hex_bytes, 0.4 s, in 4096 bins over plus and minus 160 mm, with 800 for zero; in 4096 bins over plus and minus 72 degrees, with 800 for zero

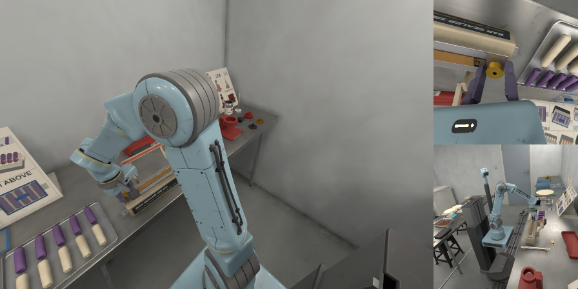R -316 470 304, 0 100 0, -26 0 -96, 35. Base. Camera 551, 0 62 78, 100 0 0

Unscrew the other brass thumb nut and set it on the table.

7697C47F98037FDCF484D800800800
